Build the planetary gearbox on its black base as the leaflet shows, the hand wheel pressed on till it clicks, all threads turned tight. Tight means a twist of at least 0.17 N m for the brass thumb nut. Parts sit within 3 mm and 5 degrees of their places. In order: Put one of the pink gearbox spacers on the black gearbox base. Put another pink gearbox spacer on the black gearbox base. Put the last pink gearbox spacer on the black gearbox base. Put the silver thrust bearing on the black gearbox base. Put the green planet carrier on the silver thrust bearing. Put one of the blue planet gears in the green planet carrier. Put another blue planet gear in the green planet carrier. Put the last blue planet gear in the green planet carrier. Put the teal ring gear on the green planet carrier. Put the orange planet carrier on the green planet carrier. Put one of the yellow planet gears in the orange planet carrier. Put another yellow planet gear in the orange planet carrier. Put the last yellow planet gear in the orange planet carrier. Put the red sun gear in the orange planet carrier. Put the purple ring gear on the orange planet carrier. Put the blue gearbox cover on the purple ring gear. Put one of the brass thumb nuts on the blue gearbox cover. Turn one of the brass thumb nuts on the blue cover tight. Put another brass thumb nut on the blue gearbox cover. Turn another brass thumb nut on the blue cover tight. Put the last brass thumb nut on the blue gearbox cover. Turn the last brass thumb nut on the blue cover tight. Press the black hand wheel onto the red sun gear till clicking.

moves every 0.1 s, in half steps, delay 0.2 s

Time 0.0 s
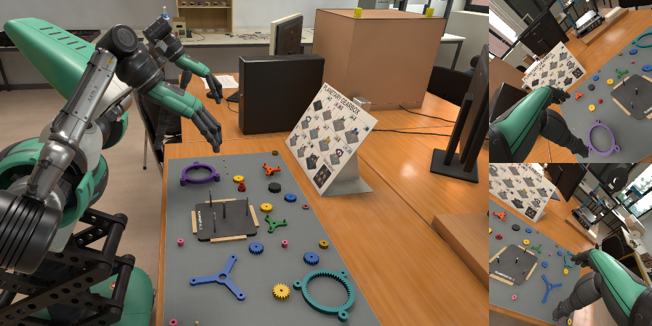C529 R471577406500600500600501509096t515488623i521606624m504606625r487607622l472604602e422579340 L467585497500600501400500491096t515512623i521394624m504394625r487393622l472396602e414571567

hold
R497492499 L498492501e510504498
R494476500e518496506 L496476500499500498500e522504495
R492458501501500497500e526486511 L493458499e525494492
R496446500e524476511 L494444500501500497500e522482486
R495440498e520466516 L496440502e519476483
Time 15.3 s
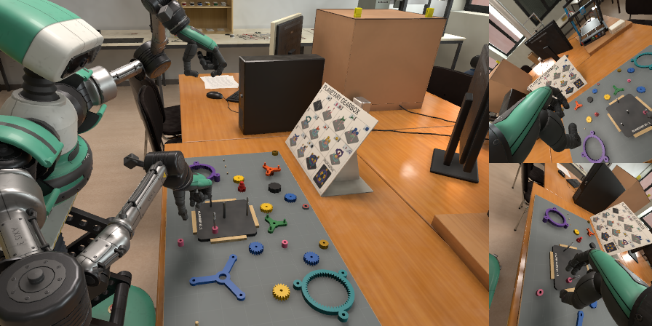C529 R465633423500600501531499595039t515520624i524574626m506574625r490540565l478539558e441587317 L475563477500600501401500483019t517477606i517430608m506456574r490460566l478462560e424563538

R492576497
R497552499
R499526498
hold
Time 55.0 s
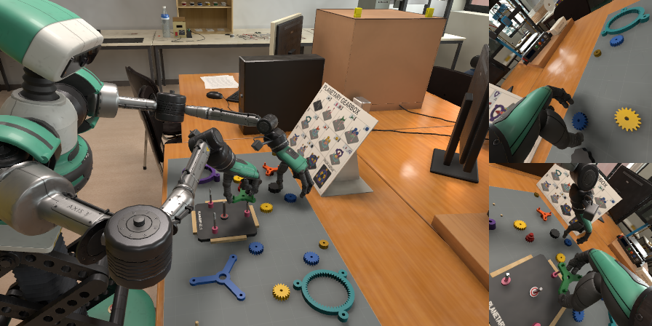C529 R497634443501600501587499550048t515512624i524575625m506575625r490541557l478541552e463589346 L540650475501600501414500551061t515491624i524415625m506415626r490459566l478461560e440597516

R462518507499528503500
R480528504
R492522501
R497508499
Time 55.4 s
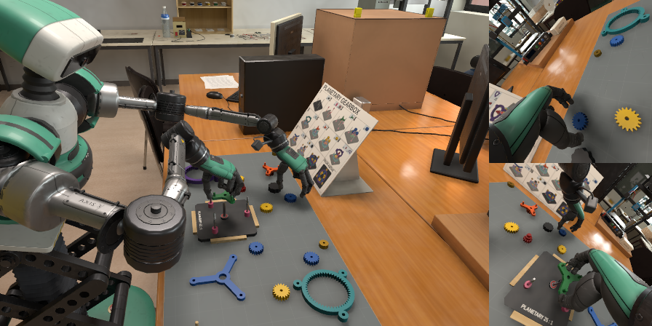C529 R486635445502600501598498520048t515512624i524575625m506575625r490542556l478542551e466591354 L540650475501600501414500551061t515491624i524415625m506415626r490459566l478461560e440597516

hold
R498500501
hold
hold
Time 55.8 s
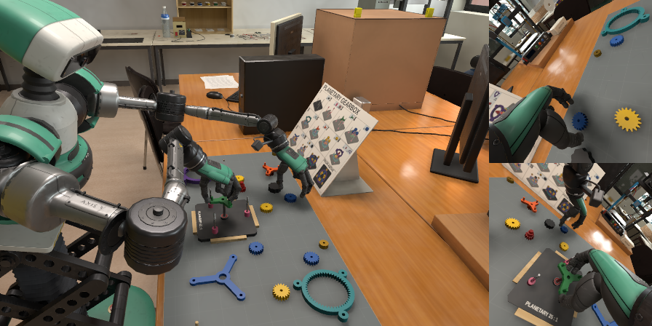C529 R485638445501600500598499520048t514512624i524575625m506575625r490542556l478542551e465592355 L540650475501600501414500551061t515491624i524415625m506415626r490459566l478461560e440597516

R504502500496498502500
R507506501494496500500
R505508502
R503508501
R500506500
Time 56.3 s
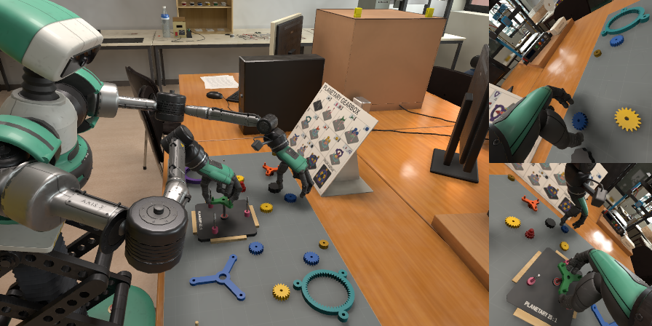C529 R485639446501600498598500521048t514512624i524575625m506575625r490542556l478542551e466592356 L540650475501600501414500551061t515491624i524415625m506415626r490459566l478461560e440597516

hold
hold
hold
R498512501
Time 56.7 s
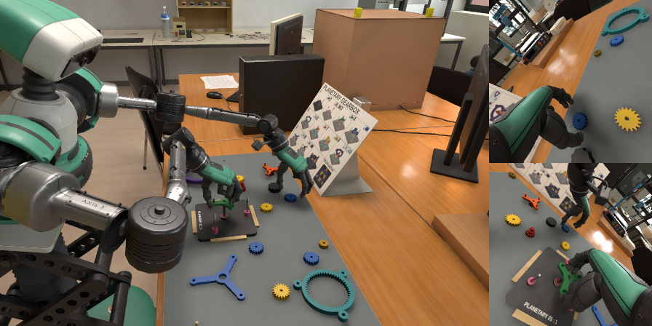C529 R486640446501600497598500522048t514512624i524575625m506575625r490542556l478542551e466593356 L540650475501600501414500551061t515491624i524415625m506415626r490459566l478461560e440597516

R498526501
R500538500
R500542500
R500538500
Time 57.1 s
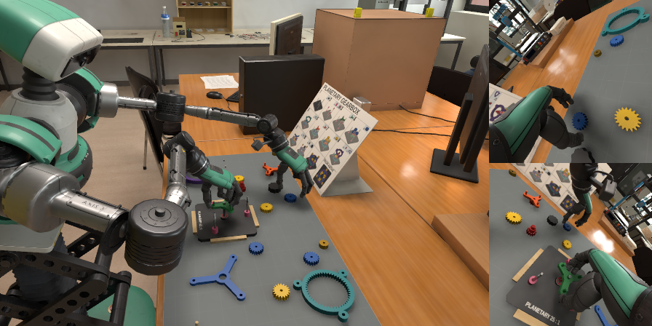C529 R486644446501600497598500522048t514512624i524575625m506575625r490542556l478542551e465594356 L540650475501600501414500551061t515491624i524415625m506415626r490459566l478461560e440597516

R497528499e500506500
R499514498 Le503494501
hold
R500498500
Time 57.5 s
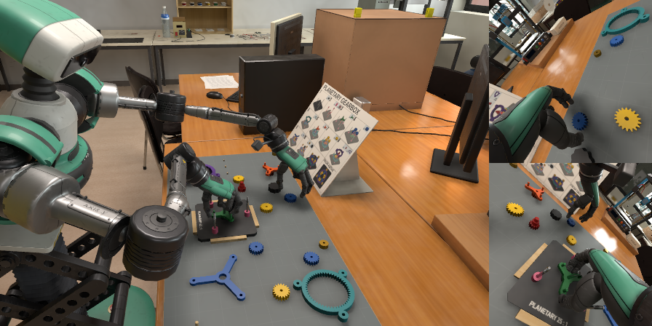C529 R486651446501600497598500522048t514512624i524575625m506575625r490542556l478542551e465597356 L540650475501600501414500551061t515491624i524415625m506415626r490459566l478461560e440597516

hold
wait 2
Rt501507500i500497500m500497499
Rt500499500i500499500m500499500 L500498500
R500498500i500501500m500501500
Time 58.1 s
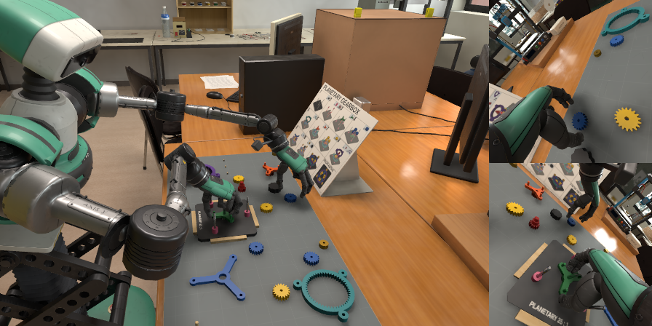C529 R486651446501600497598500522048t514512624i524575625m506575625r490542556l478542551e465597356 L540650475501600501414500551061t515491624i524415625m506415626r490459566l478461560e441596516

R500496500t500499500i500502500m500502500
R500484500t500499500i500503500m500503500
R498466501t500498500i500503500m500503500
R500442500t500497500i500507500m500507500r500500503l500499501
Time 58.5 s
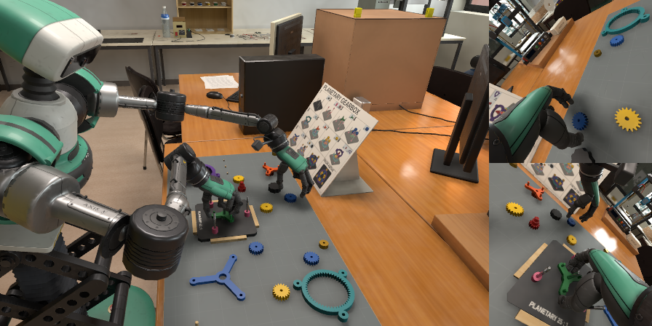C529 R486651446501600497598500522051t514510624i524576625m506576626r490542556l478542551e465597356 L540650475501600501414500551061t515491624i524415625m506415626r490459566l478461560e441596516

R503424497t501499500r500499504l501497503
R517424478500494500500t501501500r500497505l501498505
R534438457501488502500r500499506
R553464436503482501500e474474424
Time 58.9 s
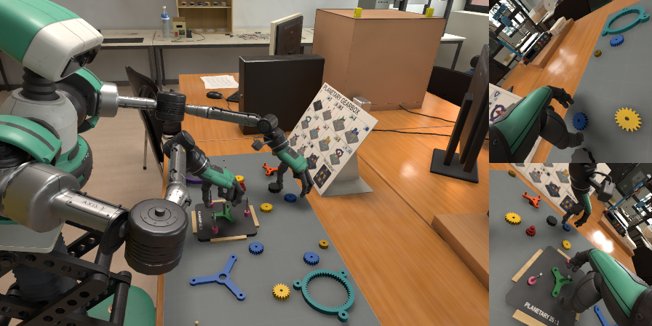C529 R486640445501600498598500522060t514508624i524583626m506583626r490542559l478540553e466593356 L540650475501600501414500551061t515491624i524415625m506415626r490459566l478461560e441596516

R563486423503478501500r500501503l500500502e463482412
R565498418503476501500r500500502e457488414
R565504418503476501500l500500502e456494427
R561516424502478499500l500500502e458502442
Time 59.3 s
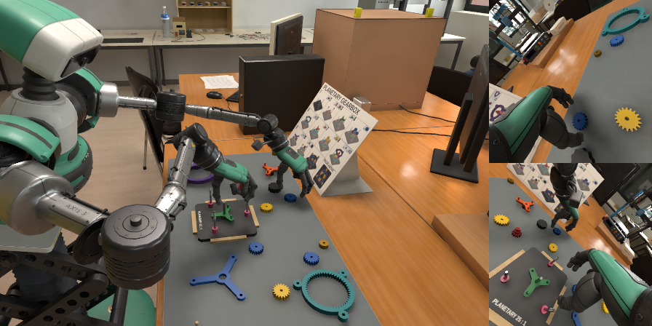C529 R496632434500600498594500533060t515509624i524584625m506584626r490540564l479539557e461588341 L540650475501600501414500551061t515491624i524415625m506415626r490459566l478461560e441596516

R553534436500482500500e467504458
R531560461500488500500
R513576484
R503566497
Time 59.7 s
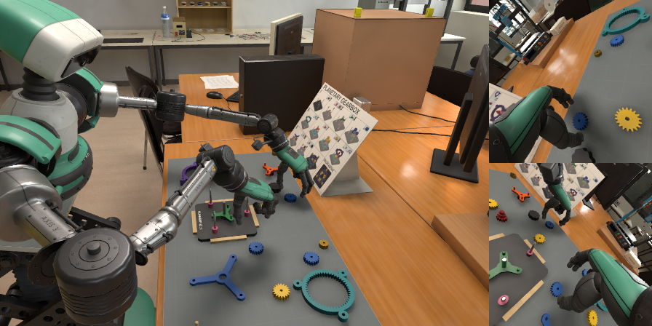C529 R508635418500600500588501548060t515509624i524584625m506584626r490540566l478539559e453587329 L540650475501600501414500551061t515491624i524415625m506415626r490459566l478461560e441596516

R500544500
R498520501
R498506501
hold
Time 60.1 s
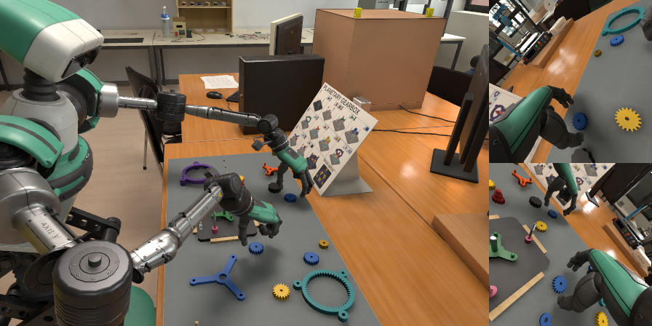C529 R510649416499600500587501550060t515509624i524584625m506584626r490540566l478539560e451592328 L540650475501600501414500551061t515491624i524415625m506415626r490459566l478461560e441596516

hold
hold
R499512498t500506500i500495500m500495500
R500524500
R498530501t500505500i500495500m500495500
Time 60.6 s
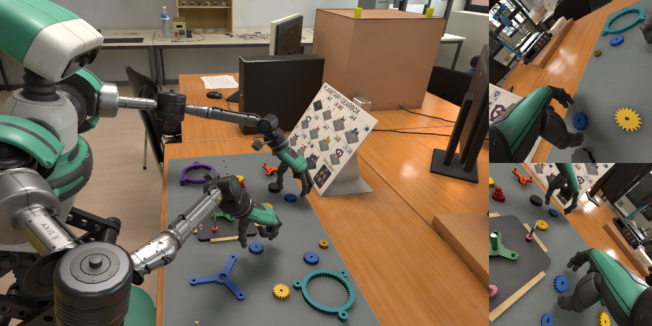C529 R510650416500600500587500550059t515509624i524584625m506584626r490540566l478539560e451592328 L540650475501600501414500551061t515491624i524415625m506415626r490459566l478461560e441596516

R500524500t500504500i500495500m500494500
R500514500t500504500i500495500m500494500
R500504500i500495500m500494500
Rt500503500i500495500m500494500
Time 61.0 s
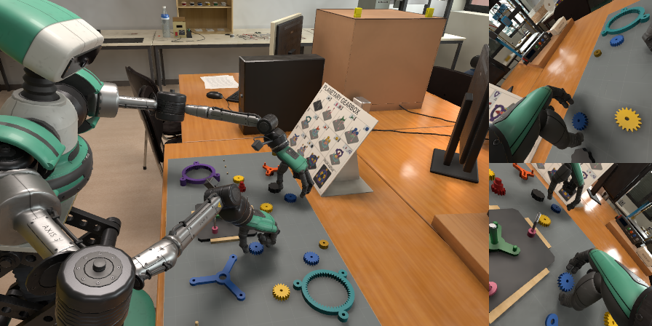C529 R510655416499600500587501550045t515516624i524577626m506576626r490540566l478539560e451594329 L540650475501600501414500551061t515491624i524415625m506415626r490459566l478461560e441596516

Rt500504500i500495500m500494500
Rt500504500i500495500m500494500
Rt500504500i500495500m500494500
Rt500504500i500495500m500494500
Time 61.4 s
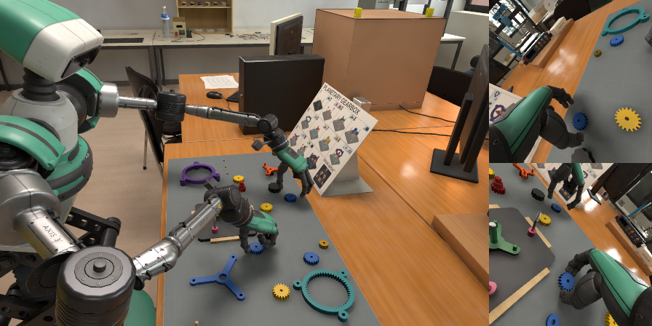C529 R510656416500600500587501550034t515520624i524570626m506569626r490540566l478539560e451595329 L540650475501600501414500551061t515491624i524415625m506415626r490459566l478461560e441596516

Rt500499500i500494500m500499499
Rt500501500i500499500m500498499
R500498500t500507499i500498499m500496498l501500499
R500486500t501512498i499498499m500495499r500500497l501500497
